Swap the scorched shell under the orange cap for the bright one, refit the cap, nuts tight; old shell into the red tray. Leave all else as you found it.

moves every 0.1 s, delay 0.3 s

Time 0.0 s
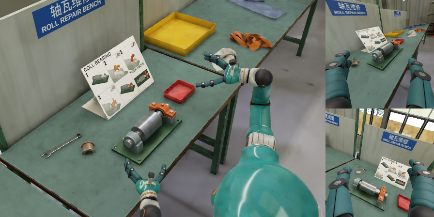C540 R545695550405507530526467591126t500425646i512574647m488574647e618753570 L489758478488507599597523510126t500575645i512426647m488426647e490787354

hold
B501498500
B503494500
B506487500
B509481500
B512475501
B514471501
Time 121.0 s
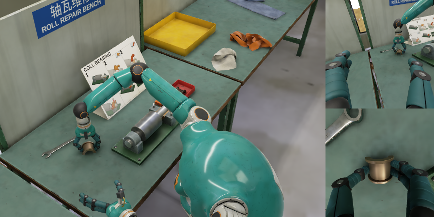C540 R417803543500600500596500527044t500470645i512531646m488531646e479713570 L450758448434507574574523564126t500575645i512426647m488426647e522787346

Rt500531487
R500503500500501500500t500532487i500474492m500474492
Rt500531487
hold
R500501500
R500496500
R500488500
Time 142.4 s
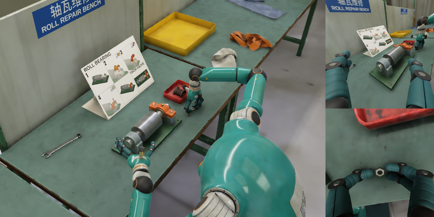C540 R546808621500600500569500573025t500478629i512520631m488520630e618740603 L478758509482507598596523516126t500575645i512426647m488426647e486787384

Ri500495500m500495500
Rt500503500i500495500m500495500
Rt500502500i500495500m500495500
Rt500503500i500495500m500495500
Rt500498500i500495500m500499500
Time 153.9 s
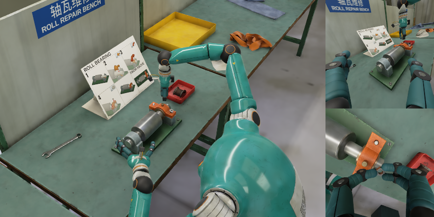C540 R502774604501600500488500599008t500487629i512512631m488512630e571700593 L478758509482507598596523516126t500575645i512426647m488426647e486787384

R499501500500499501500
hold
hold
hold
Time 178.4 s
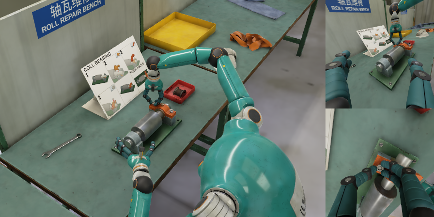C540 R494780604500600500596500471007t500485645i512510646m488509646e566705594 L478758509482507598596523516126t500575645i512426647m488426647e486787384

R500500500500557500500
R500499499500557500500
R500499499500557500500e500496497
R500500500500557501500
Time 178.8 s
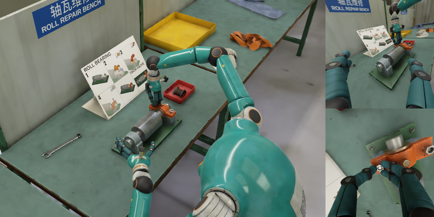C540 R494780604500600500540500409007t500485645i512510646m488509646e565704593 L478758509482507598596523516126t500575645i512426647m488426647e486787384

R500500500500557501500
R500500499500557500500
R500500499500553500500
R500500500500533500500e500497498
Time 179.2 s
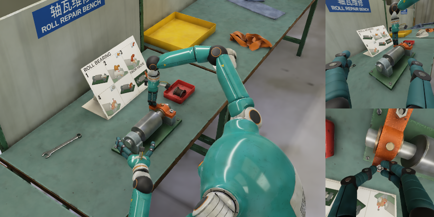C540 R494780604500600500458500409007t500485645i512510646m488509646e565701591 L478758509482507598596523516126t500575645i512426647m488426647e486787384

R500500500500512500500
R500500500
hold
Rt500506498i500497499m500496499
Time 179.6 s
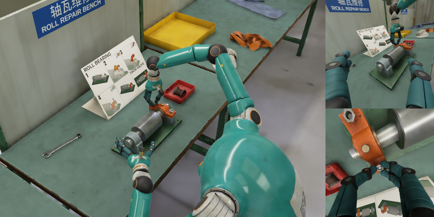C540 R494780604500600500414500449006t500485645i512509646m488509646e564699590 L478758509482507598596523516126t500575645i512426647m488426647e486787384

R500499500t500502500i500499500m500499500
R500498500499499500500t500499500i500501500m500501500
R500497500500493500500t500498500i500502500m500502500
R500497500500483500500t500496500i500504500m500504500
R500498500500466500500t500497500
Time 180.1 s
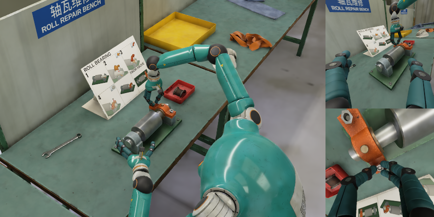C540 R494780604500600500414500450007t500485645i512510646m488509646e564699590 L478758509482507598596523516126t500575645i512426647m488426647e486787384

R500499500500450500500t500499500i500505500m500506500
R500500500500441500500i500504500
R500500500500440500500t500500501e504508506
R500500500500440500500t500499500i500502500m500502500
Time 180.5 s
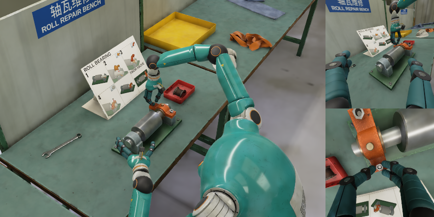C540 R494779604500600500438500421014t500482645i512513646m488513646e565700591 L478758509482507598596523516126t500575645i512426647m488426647e486787384

R500500501500440500500
R500500501500440500500i500501501
R500500500500440500500e501508505
R500500499501440500500
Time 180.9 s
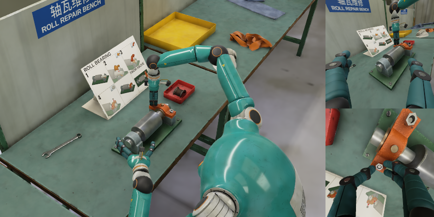C540 R494779603500600500522500402018t500482646i512517646m488517646e566703593 L478758509482507598596523516126t500575645i512426647m488426647e486787384

R500501500501440500500
R500500500500440500500
R500500500500440499500
R500500500500440500500
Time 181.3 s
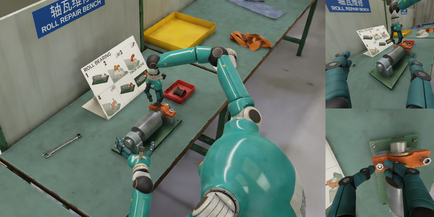C540 R494779604500600500590500456019t500481645i512518647m488517646e566706595 L478758509482507598596523516126t500575645i512426647m488426647e486787384

R500500500500440500500e501507504
R500500500500439500500
R500501500500440500500
R500500500500440500500
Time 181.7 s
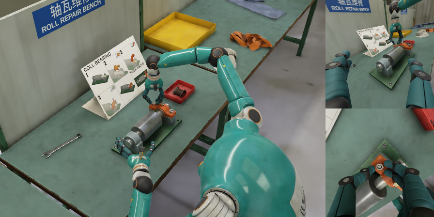C540 R494779603500600500591500542019t500481645i512517647m488517646e567707595 L478758509482507598596523516126t500575645i512426647m488426647e486787384

R500500500500440500500
R500500500500440500500e500504502
R500500500500440500500
R500501500500440500500
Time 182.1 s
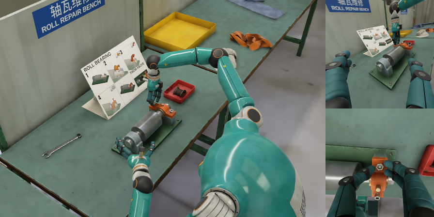C540 R494779604500600500523500597019t500481645i512517647m488517646e567708596 L478758509482507598596523516126t500575645i512426647m488426647e486787384

R500502500500442500500
R500503500500454500500e501504502
R500503500500469500500
R500502500500484500500
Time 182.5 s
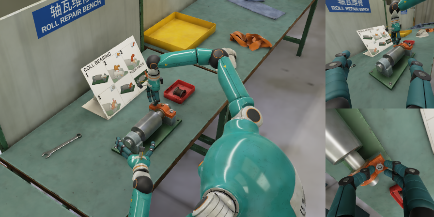C540 R494779604500600500439500579019t500481645i512517647m488517646e567710597 L478758509482507598596523516126t500575645i512426647m488426647e486787384

R500501500
hold
hold
Rt500504500i500494499m500496500
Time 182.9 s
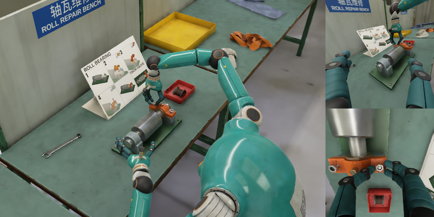C540 R494780604500600500413500549019t500481645i512517647m488517646e567711597 L478758509482507598596523516126t500575645i512426647m488426647e486787384

R500500500500501500500
Rt500504500i500494500m500496500
Rt500499500i500495500m500496500
Rt500499500i500501500m500496500
Ri500501500m500496500
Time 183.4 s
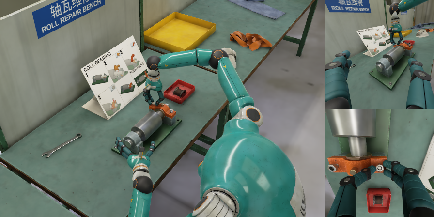C540 R494780604500600500414500550013t500484645i512513646m488514646e568711597 L478758509482507598596523516126t500575645i512426647m488426647e486787384

Rm500495500
R500500500500501500500i500499500m500501500
R500500500500508500500t500504499i500497499m500498499
R500500500500518500500
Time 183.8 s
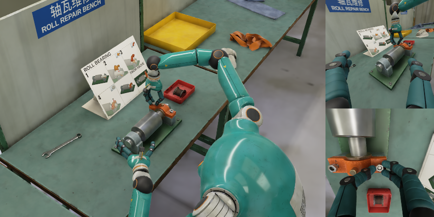C540 R494780604500600500414500550011t500483645i512513647m488510647e568711597 L478758509482507598596523516126t500575645i512426647m488426647e486787384

R500500499500534500500i500497499
R500500500500549500500t500504499i500496499m500497499e499500500
R500500500500555500500t500505498
R500501500500557500500t500506498i500495498m500496498
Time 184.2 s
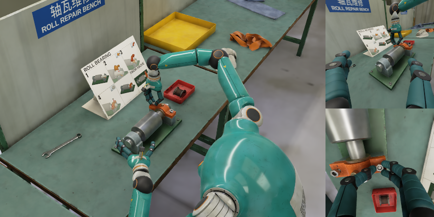C540 R494780604500600500431500573009t500484645i512512646m488510646e567710597 L478758509482507598596523516126t500575645i512426647m488426647e486787384

R500501500500557500500t500507497m500495498
R500500500500557500500i500495498
R500500500500557500500i500495498e500499499
R500501500500557500500
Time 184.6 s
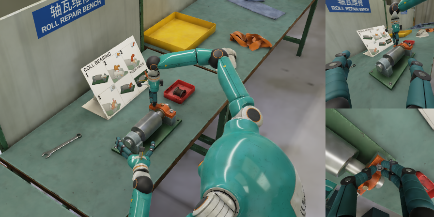C540 R494780604500600500507500600008t500485645i512511646m488509646e567709596 L478758509482507598596523516126t500575645i512426647m488426647e486787384

R500501500500557500500t500503499i500496499m500498499
R500501500500557500500
R500501500500557500500e499498499
R500501500500557500500
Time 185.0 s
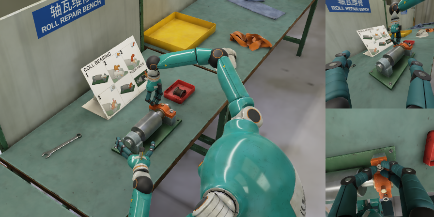C540 R494780603500600500580500561006t500486644i512510646m488508646e567708596 L478758509482507598596523516126t500575645i512426647m488426647e486787384

R500502500500557500500
R500502500500557500500
R500501500500557500500e499497498
R500501500500557500500
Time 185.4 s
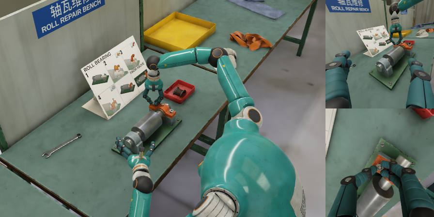C540 R494780604500600500598500481006t500486644i512510646m488508645e566706595 L478758509482507598596523516126t500575645i512426647m488426647e486787384

R500501500500557500500
R500501500500558500500
R500501500500558500500e499497498
R500501500500557500500
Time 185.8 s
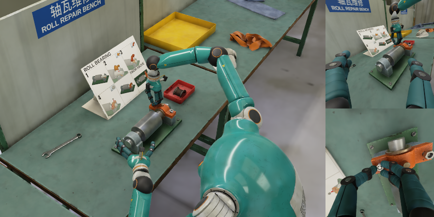C540 R494780604500600500550500414006t500486644i512510646m488508645e566704593 L478758509482507598596523516126t500575645i512426647m488426647e486787384

R500502500500556500500
R500501500500557500500
R500501500500557500500
R500502500500553501500e499496497
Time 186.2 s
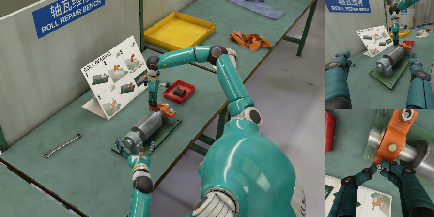C540 R494780604500600500468500405006t500486644i512510646m488508645e565702592 L478758509482507598596523516126t500575645i512426647m488426647e486787384

R500501500500533501500
R500501500499513500500
hold
hold
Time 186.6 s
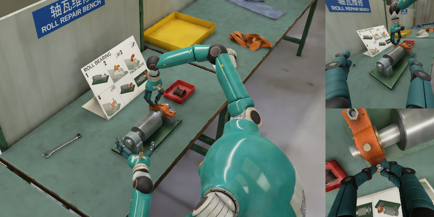C540 R494780604500600500414500448006t500486644i512510646m488508645e564700590 L478758509482507598596523516126t500575645i512426647m488426647e486787384

R500500500t500502499i500498499m500499500
R500499500500498500500t500501500i500499500
R500498500500492500500t500499500i500501500m500501500
R500497500500483500500t500498500i500502500m500502500
R500498500500465500500t500496500i500504500m500504500
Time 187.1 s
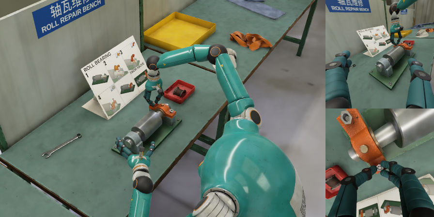C540 R494780604500600500413500451006t500486644i512510646m488508645e564700590 L478758509482507598596523516126t500575645i512426647m488426647e486787384

R500499500500449500500t500497500i500506500m500507500
R500500500500442500500t500498501i500506501m500507501
R500500500500441500500i500504500e503508506
R500500500500440500500m500503501
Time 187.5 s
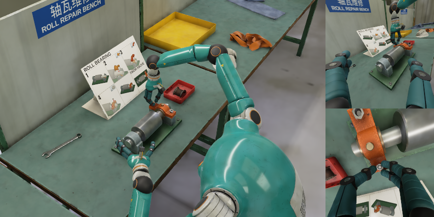C540 R494779604500600499438500421011t500483644i512512646m488511645e565701591 L478758509482507598596523516126t500575645i512426647m488426647e486787384

R500500500500439500500i500501500
R500500500500440500500
R500500500500440500500m500501500
R500500500500440500500e502508505
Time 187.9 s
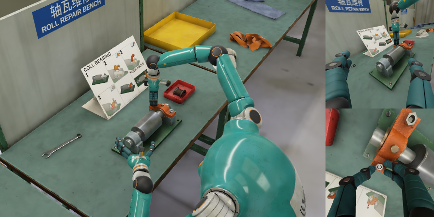C540 R494779604500600500522500402018t500482645i512517646m488516646e566703593 L478758509482507598596523516126t500575645i512426647m488426647e486787384

R500500500500440500500
R500501500500440500500
R500500500500440500500
R500500500500440500500
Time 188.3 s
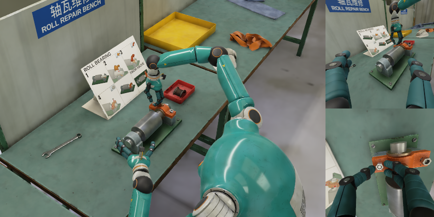C540 R494779603500600500590499456018t500482645i512517647m488517646e566706595 L478758509482507598596523516126t500575645i512426647m488426647e486787384

R500500500500440500500
R500500500500440500500e503505503
R500500500500440500500
R500501500500440500500
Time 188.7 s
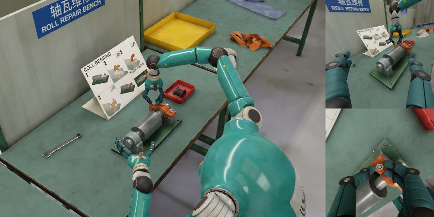C540 R494779604500600500591500542018t500482645i512517647m488517646e567707595 L478758509482507598596523516126t500575645i512426647m488426647e486787384

R500500500500440500500
R500500500500440500500e500506503
R500500500500440500500
R500501500500440500500
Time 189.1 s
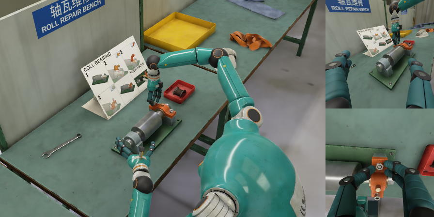C540 R494779604500600500524500597018t500482645i512517647m488517646e567708596 L478758509482507598596523516126t500575645i512426647m488426647e486787384

R500502500500442500500
R500503500500454500500
R500503500500469500500
R500502500500484500500
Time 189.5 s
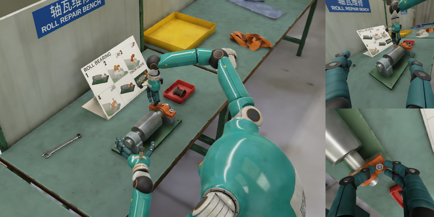C540 R494779604500600500440500580018t500482645i512517647m488517646e567710597 L478758509482507598596523516126t500575645i512426647m488426647e486787384

hold
hold
Rt500504500i500496500m500496500
Rt500505500i500495500m500495500
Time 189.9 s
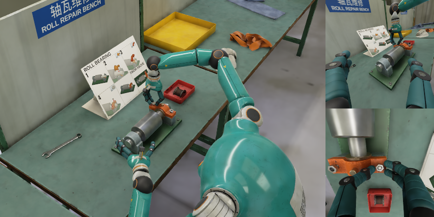C540 R494780604500600500413500550018t500482645i512517647m488517646e567710597 L478758509482507598596523516126t500575645i512426647m488426647e486787384

Rt500505500i500495500
Rt500499500i500495500m500495500
Ri500495500m500495500
Ri500500499m500495500
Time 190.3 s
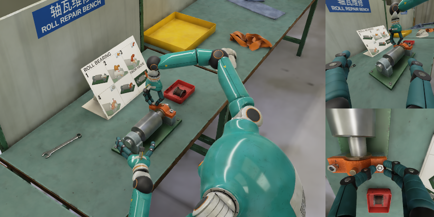C540 R494780604500600500414500550013t500484646i512514647m488514647e568710597 L478758509482507598596523516126t500575645i512426647m488426647e486787384

Rm500495500
R500501500500501500500t500502499i500498499m500499499
R500501499500508500500t500505498i500495499m500498498
R500500499500518500500t500506498i500494499m500497498
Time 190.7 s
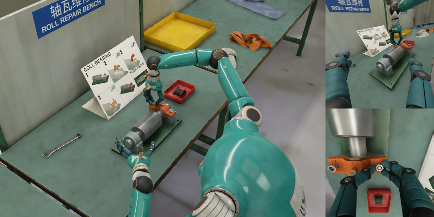C540 R494780604500600500414500550011t500483646i512512647m488510647e567710597 L478758509482507598596523516126t500575645i512426647m488426647e486787384

R500500500500534500500i500496499e500500500
R500500500500549500500i500496499m500496499
R500500500500556500500t500506498i500495498m500495498
R500500500500556500500t500507498i500494498m500494498e500498499
